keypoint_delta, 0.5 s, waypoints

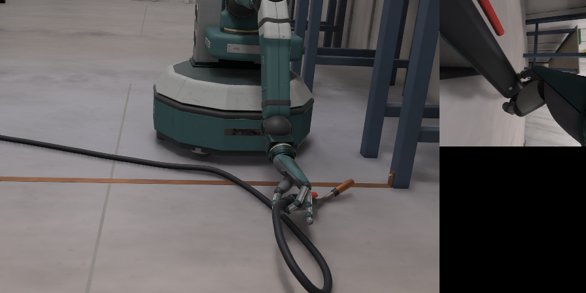R 186 573 1174, -39 72 -58, 76 -10 -64, 37, tips 14 28 124, 24 116 120, 5 44 121. Base. Camera 652, 2 33 94, 100 -6 0

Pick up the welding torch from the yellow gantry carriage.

R497463522493483483497486488t500500500i500503498m500497499
